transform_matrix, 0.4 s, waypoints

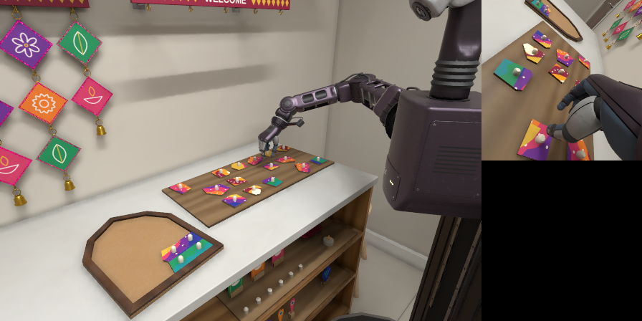R 446 -386 829, 2 3 -100, 70 72 4, 15, tips 12 20 105, 13 58 106, 5 37 62, -8 34 55, -18 33 50. Base. Camera 294 614 1255, 23 -88 -40, -97 -24 -3
matrix: -0.718 0.696 0.022 0.446 0.696 0.717 0.029 -0.386 0.004 0.036 -0.999 0.829; gripper: 0.015; thumb: 0.012 0.020 0.105; index: 0.013 0.058 0.106; middle: 0.005 0.037 0.062; ring: -0.008 0.034 0.055; little: -0.018 0.033 0.050
base: 0.000 0.000 0.000

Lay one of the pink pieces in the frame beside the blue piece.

matrix: -0.885 0.464 0.022 0.442 0.465 0.885 0.036 -0.435 -0.003 0.042 -0.999 0.829; thumb: 0.012 0.021 0.105; index: 0.013 0.059 0.106
